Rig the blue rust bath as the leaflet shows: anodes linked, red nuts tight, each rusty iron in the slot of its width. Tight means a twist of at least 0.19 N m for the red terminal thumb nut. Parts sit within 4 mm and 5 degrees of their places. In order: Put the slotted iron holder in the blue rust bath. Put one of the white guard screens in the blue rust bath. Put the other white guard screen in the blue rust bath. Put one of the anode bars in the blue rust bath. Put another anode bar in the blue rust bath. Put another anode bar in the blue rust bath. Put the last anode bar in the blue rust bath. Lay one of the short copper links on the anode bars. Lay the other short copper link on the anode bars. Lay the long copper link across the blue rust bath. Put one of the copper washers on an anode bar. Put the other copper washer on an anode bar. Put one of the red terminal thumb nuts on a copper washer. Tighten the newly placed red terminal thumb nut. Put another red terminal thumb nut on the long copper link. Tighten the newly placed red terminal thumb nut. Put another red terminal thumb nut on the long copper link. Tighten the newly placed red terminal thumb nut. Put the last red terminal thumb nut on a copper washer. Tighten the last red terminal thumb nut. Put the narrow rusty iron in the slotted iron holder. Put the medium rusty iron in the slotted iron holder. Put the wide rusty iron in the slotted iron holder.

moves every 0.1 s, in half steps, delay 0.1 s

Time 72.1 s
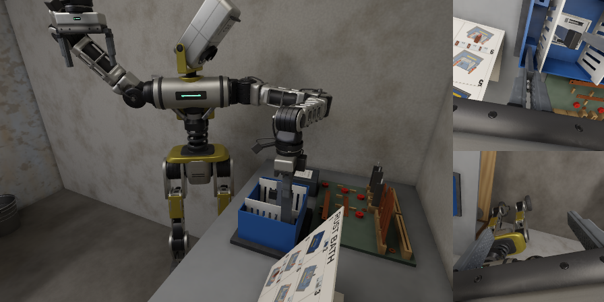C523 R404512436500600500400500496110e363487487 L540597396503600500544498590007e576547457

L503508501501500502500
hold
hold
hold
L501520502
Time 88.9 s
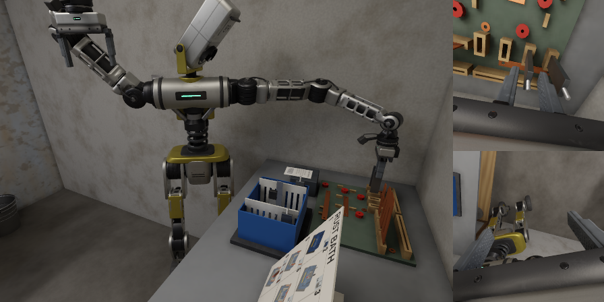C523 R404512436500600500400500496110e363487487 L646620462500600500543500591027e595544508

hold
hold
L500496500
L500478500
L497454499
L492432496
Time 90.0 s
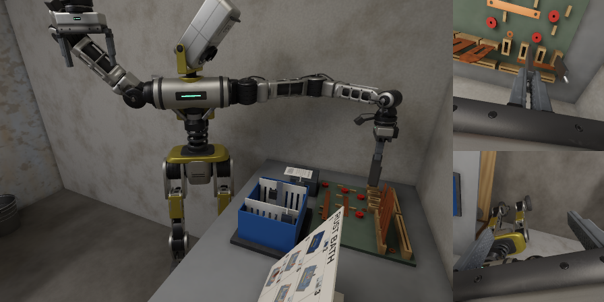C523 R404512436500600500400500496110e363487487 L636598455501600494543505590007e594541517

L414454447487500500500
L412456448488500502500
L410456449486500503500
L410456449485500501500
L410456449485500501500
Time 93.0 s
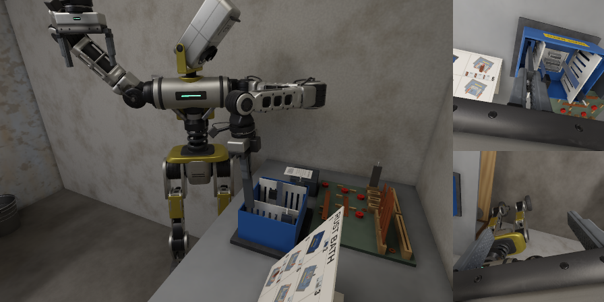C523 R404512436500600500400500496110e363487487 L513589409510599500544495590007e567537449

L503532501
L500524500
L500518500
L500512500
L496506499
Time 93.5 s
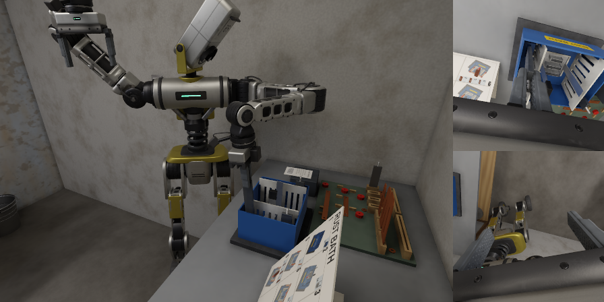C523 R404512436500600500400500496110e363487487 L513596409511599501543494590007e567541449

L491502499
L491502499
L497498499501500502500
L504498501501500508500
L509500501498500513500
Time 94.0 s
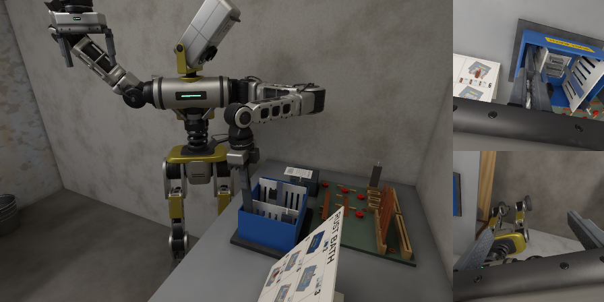C523 R404512436500600500400500496110e363487487 L513597409510599501543494590007e566541448

L511500502499500515500
L511500502498500513500
L507504502
L504506501
L503504501
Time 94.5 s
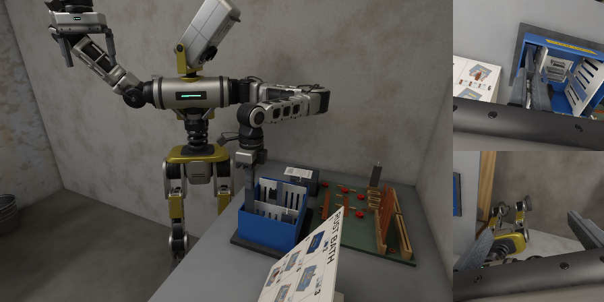C523 R404512436500600500400500496110e363487487 L515598409500600500544500590007e572543453

L503502501501500502500
hold
L500498500
L500502500
L500520500
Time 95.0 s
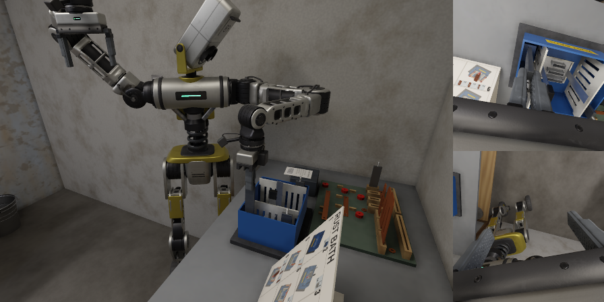C523 R404512436500600500400500496110e363487487 L516599409500600500544500590007e573543454

L500542500
L500554500
L500556500
L500548500
L500538500
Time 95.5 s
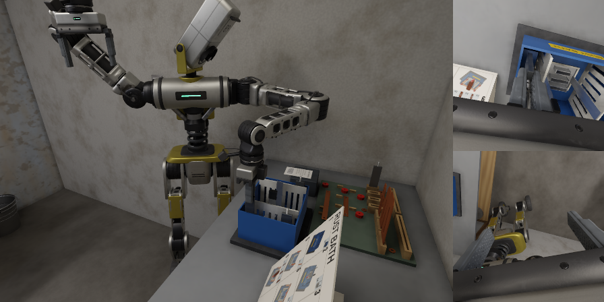C523 R404512436500600500400500496110e363487487 L516611409500600500544500590007e572548454

L500528500
L501520502
L501510502
hold
L500500500
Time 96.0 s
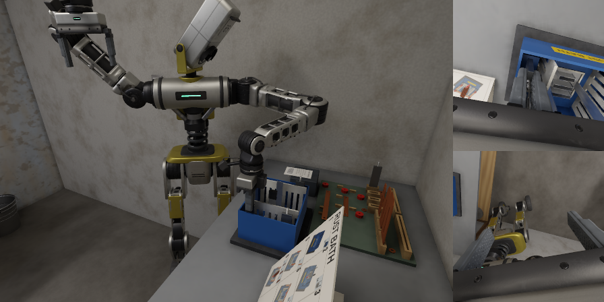C523 R404512436500600500400500496110e363487487 L516617409500600500544500590007e572551454

hold
L500500500500500500512
Le499490498
hold
hold
L501498502
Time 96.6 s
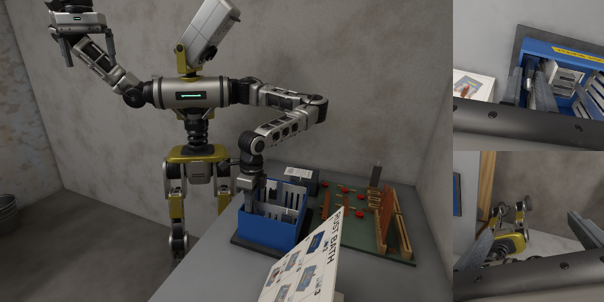C523 R404512436500600500400500496110e363487487 L516617409500600500544500590019e572550453

L501480502
L500456500
L502434499
L511424502
L543438513499500496500
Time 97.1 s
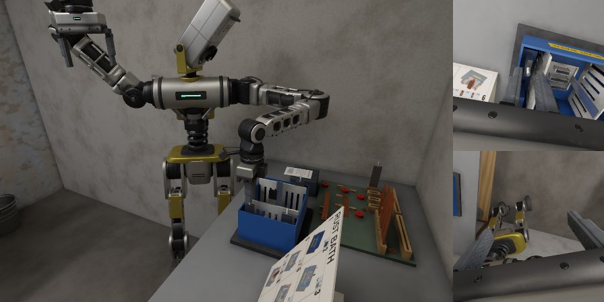C523 R404512436500600500400500496110e363487487 L516606409500600500544500590019e573547454

L576460522498500494500
L597482530498500494500
L602496530498500494500
L602500530497500492500
L602500530497500492500
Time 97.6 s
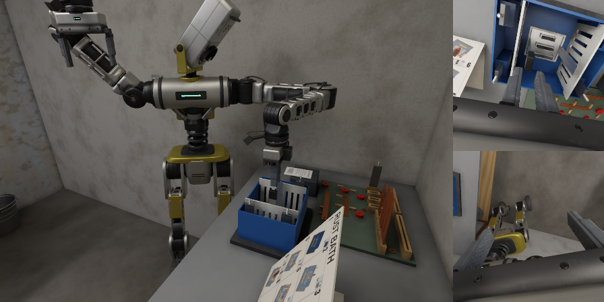C523 R404512436500600500400500496110e363487487 L538599416504600498544500590019e584543468

L602500532497500492500
L602500532497500492500
L600500533497500492500
L601500535497500492500
L600500537497500492500
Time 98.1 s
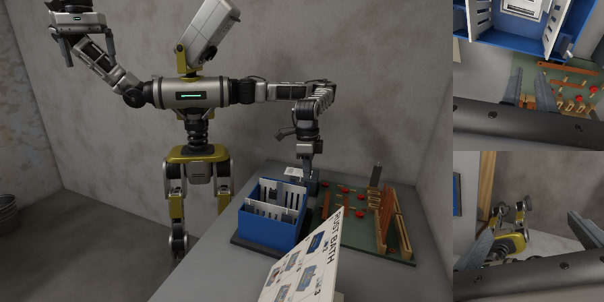C523 R404512436500600500400500496110e363487487 L566599425511599495544500590019e593543490

L600500539498500494500
L599500542498500494500
L597500542497500492500
L596500545497500492500e498502566
Re502502499 L595500547495500493500e493506564
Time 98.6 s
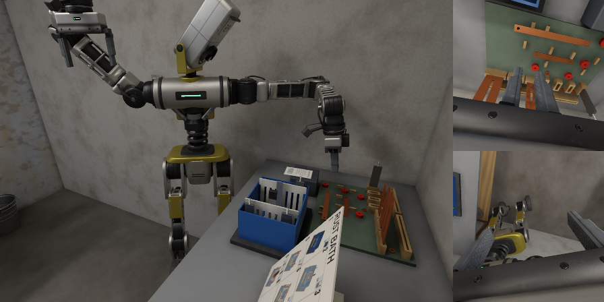C523 R404512436500600500400500496110e363487487 L593599437517598492544500590019e595543511

L594500550495498493500e491504560
L594498550497498492500e487500555
L592500552497500492500e487502549
L591500553497500492500e485504543
L591500555497500492500e488506538
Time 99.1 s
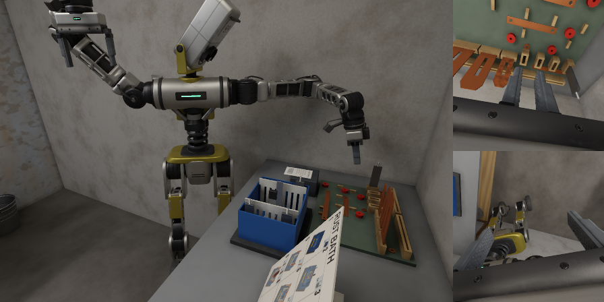C523 R404512436500600500400500496110e363487487 L618599451523597489543500590019e592544526

L591498555495500493500
L590500558495500493500
L589500556497500492500
L589506554497500492500
L580516548497500492500e498506505
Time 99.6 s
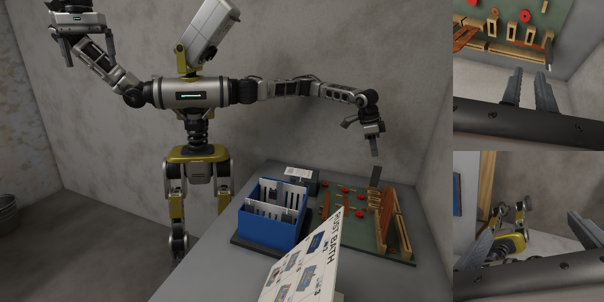C523 R404512436500600500400500496110e363487487 L643599466528595486544500590019e589544535

L552530535e500510500
L524540515
L508528504
hold
hold
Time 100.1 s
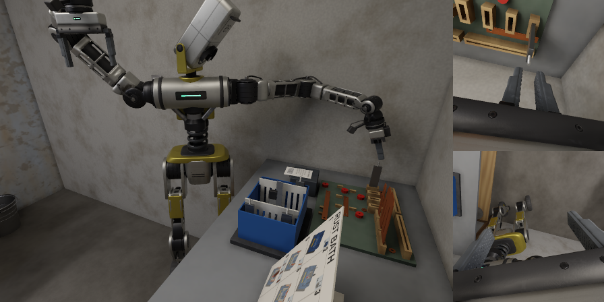C523 R404512436500600500400500496110e363487487 L653606473531594486544499590019e589546535

hold
L499522498498498501500
L499544496
L499552498
L499548498499500498500
L498538501
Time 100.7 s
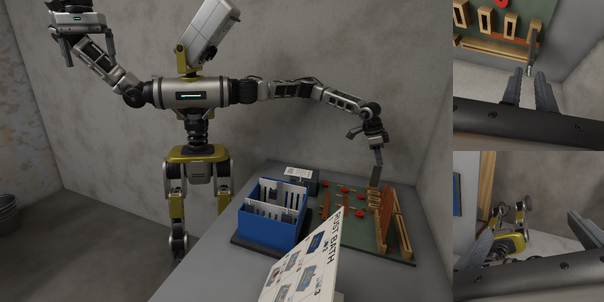C523 R404512436500600500400500496110e363487487 L653614472531594485543500590019e589546534

L498528501
L500514500e502508495
hold
L500500500
hold
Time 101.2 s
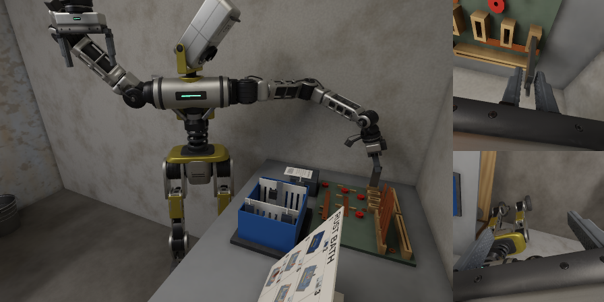C523 R404512436500600500400500496110e363487487 L653620472531594485543500590019e590547533

L500500500500500500481
hold
L500500500
hold
L500490500
L500472500
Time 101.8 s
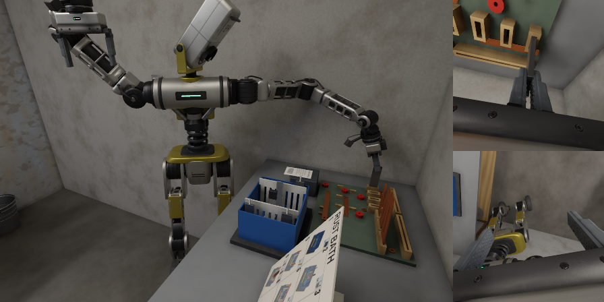C523 R404512436500600500400500496110e363487487 L653620472531594485543500590007e590547533

L500460500
L498456501
L500466500
L500484500
hold
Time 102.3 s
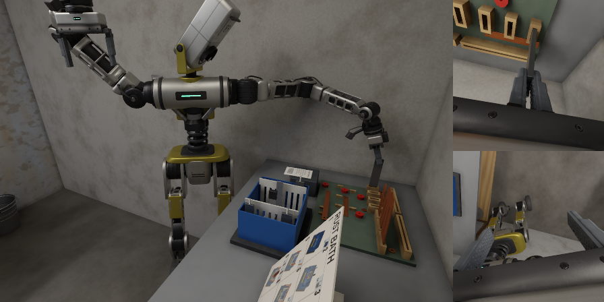C523 R404512436500600500400500496110e363487487 L652611473531594485543500590007e589546535

hold
hold
Le503486497
Re498500501 Le502472493
Le503468490
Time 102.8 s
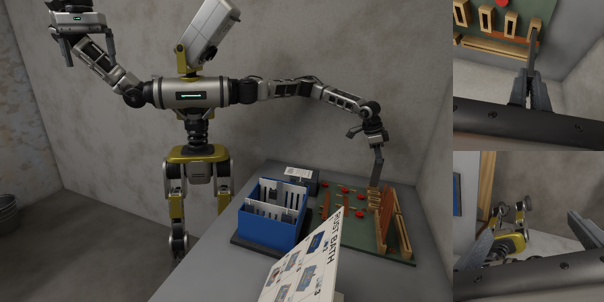C523 R404512436500600500400500496110e363487487 L653611472531594485543500590007e589545534

Le503472490
Le501470491
Le502472489
Le500470489
Le502472487
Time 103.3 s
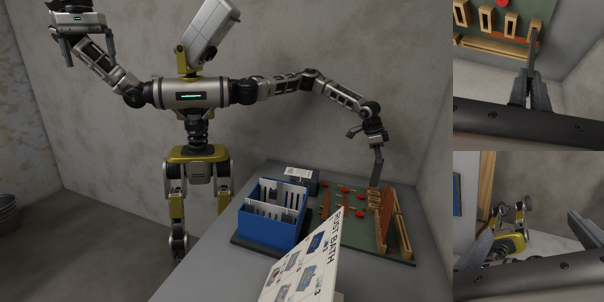C523 R404512436500600500400500496110e363487487 L653611472531594485543500590007e590536532

Le502476487
Le500476487
Le502480487
hold
hold
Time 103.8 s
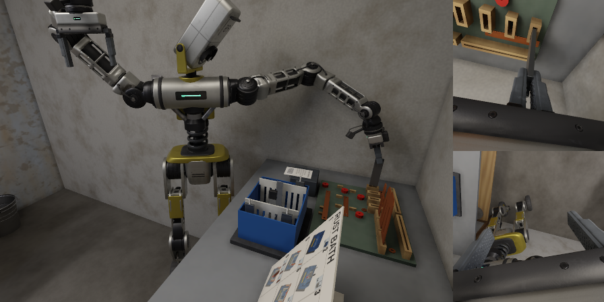C523 R404512436500600500400500496110e363487487 L652611472531594485543500590007e590530528

L500494500
L492472496500502500500
L482448491500508500500
L462440482500530500500
L440446468502552499500
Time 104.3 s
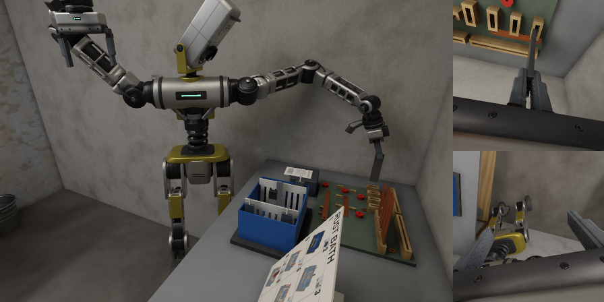C523 R404512436500600500400500496110e363487487 L650604471530594483548500588007e589527530

L429454461502562499500
L423458457502564499500
L420460458502564499500
L420460458503564501500
L420458460503564501500
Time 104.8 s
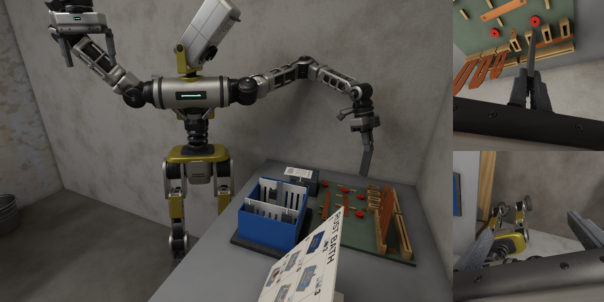C523 R404512436500600500400500496110e363487487 L630592460518594471588498547007e585524537

L418460461502564499500
L417464463502564499500e504512499
L417466468503564501500e508518493
L417470474503564501500e508518493
L415476481500564500500
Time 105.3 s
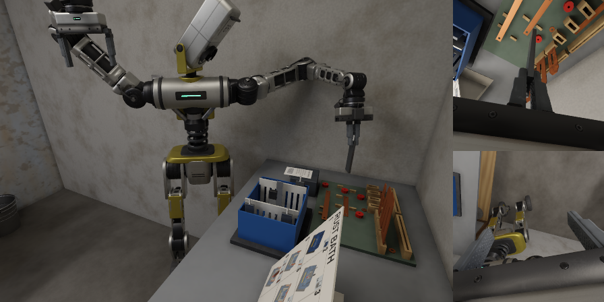C523 R404512436500600500400500496110e363487487 L608582450499595469599497488007e586526536

L415482487500562500500
L416484491502562499500
L416488495502564499500
L418492501499564498500
L419496505499564498500
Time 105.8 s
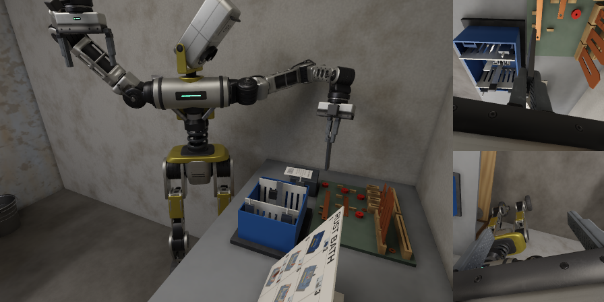C523 R404512436500600500400500496110e363487487 L585578448483595476575497434007e588529533

L419498509499562498500
L415502513499562498500
L415504517499564498500
L416506519499564498500
L417508523500562500500
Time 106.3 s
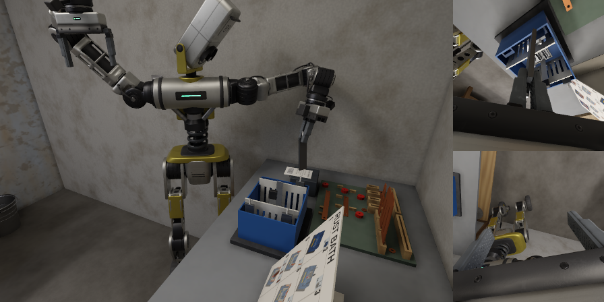C523 R404512436500600500400500496110e363487487 L562578451474596488524495403007e590532528

L419508522500562500500
L420508519499564498500
L424514518499562498500
L434522517499556498500
L458536513500536500500
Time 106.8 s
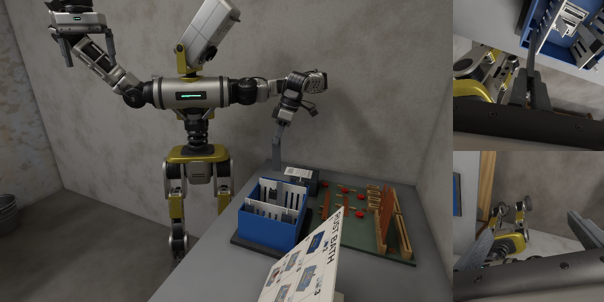C523 R404512436500600500400500496110e363487487 L540582456474596504465495406007e594537515

L479542505
L491528503
L498508501
hold
hold
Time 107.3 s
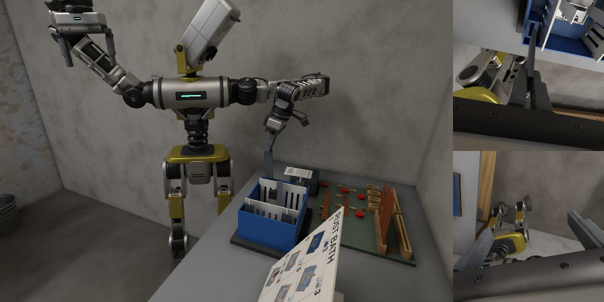C523 R404512436500600500400500496110e363487487 L536589457474596507456494410007e594540510

L502514499501500497500
L502530499
L500532500
L501526502
L500518500
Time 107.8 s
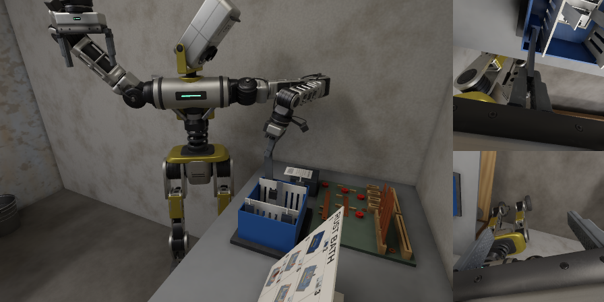C523 R404512436500600500400500496110e363487487 L536595457475597507456495410007e595540510

L500512500
L498504505
L496500508
hold
hold
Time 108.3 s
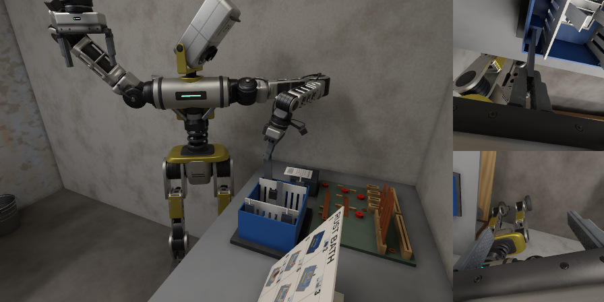C523 R404512436500600500400500496110e363487487 L535597458475597507456495410007e594540510

L503498497506500504500
L506500492511500507500
L507502489513500506500
L507502489511500507500
L504504494
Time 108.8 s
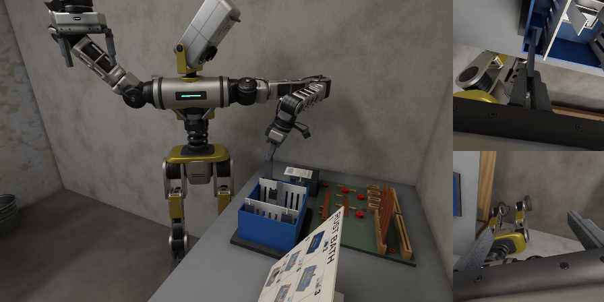C523 R404512436500600500400500496110e363487487 L537597456471595514456500410007e595542508

L501506497
L501504497
hold
hold
L500498500499500498500
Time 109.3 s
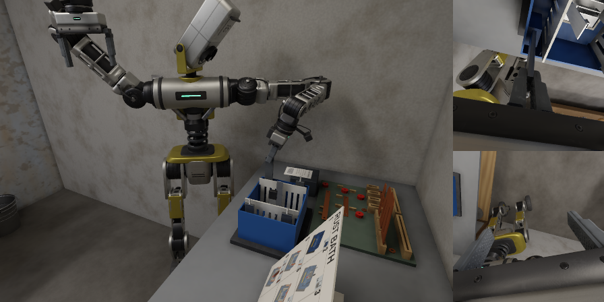C523 R404512436500600500400500496110e363487487 L537599455469594515456500410007e595542507

hold
hold
L502522499
L502544499
L502556499
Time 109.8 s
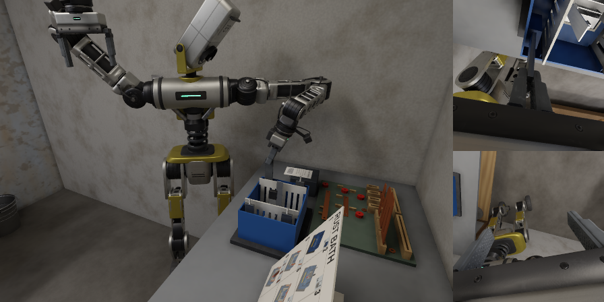C523 R404512436500600500400500496110e363487487 L537602456470594515456500410007e595543506

L502556499
L502548499
L501538497
L501530497
L502522499
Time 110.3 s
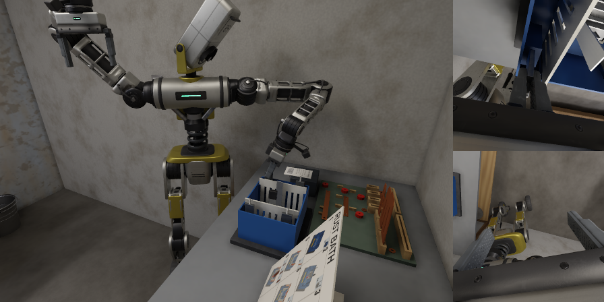C523 R404512436500600500400500496110e363487487 L537615455469594516456500410007e595546504

L502510499
hold
hold
L500500500499500498512
hold
hold
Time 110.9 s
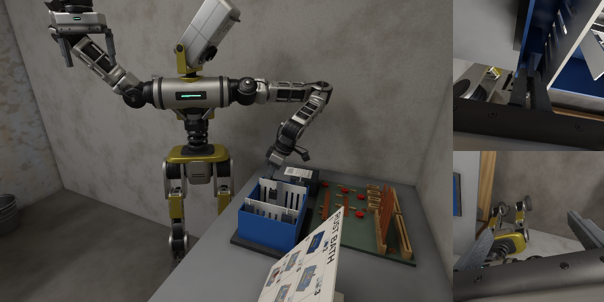C523 R404512436500600500400500496110e363487487 L537617455469594515456500410013e594547503

L500500500
L500488500
L500470500
L502448499
L504428501
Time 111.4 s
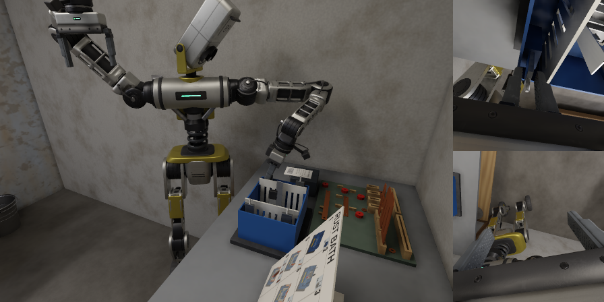C523 R404512436500600500400500496110e363487487 L537614455470594515456500410019e595546504

L521432499501488497515
L549454494500468494500
L575478491501454491500e498470554
L590498490500446489500e493468558
L595510488500442487500e492470549
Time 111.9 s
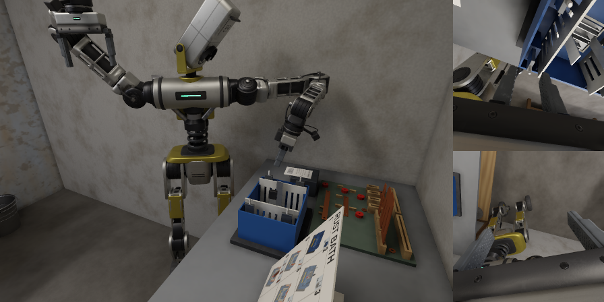C523 R404512436500600500400500496110e363487487 L547600454472595509475502403034e594538513

L598514489499440485500e490474539
L600516488499440485500
L600524490502440487500
L600530490504442486500
L599534493506442487500
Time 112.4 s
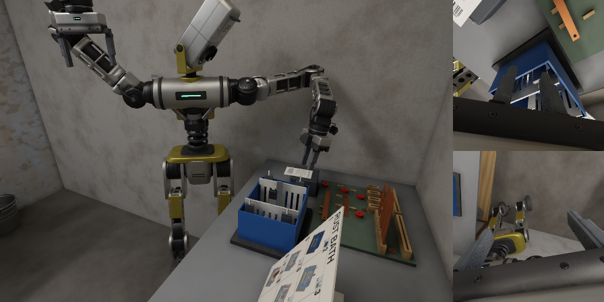C523 R404512436500600500400500496110e363487487 L574605451482598496531502405034e592532523

L597540494507442489500
L597544494507444489500
L594548495509444488500
L587554495509442488500
L573564496507452491500
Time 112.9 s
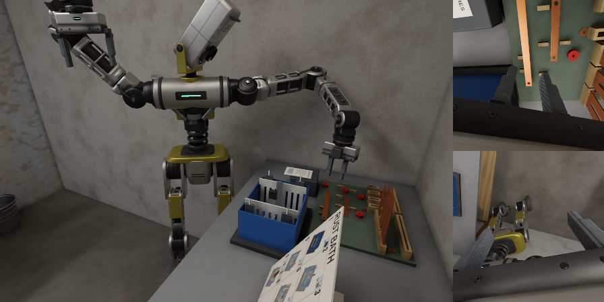C523 R404512436500600500400500496110e363487487 L600616450494600497576502435034e593534518

L556578495504468494500
L535578496503484497500
L514566497
L502544499499500498500
L500520500
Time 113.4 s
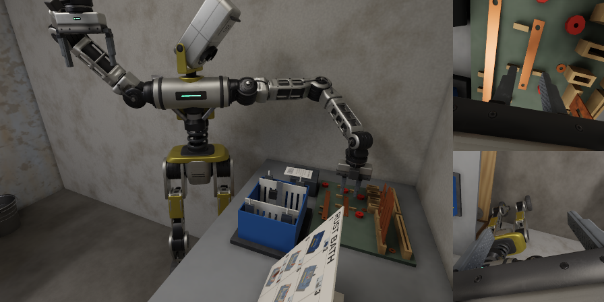C523 R404512436500600500400500496110e363487487 L614634449499600501591501458034e595543508

hold
hold
hold
L499514498
L500530500
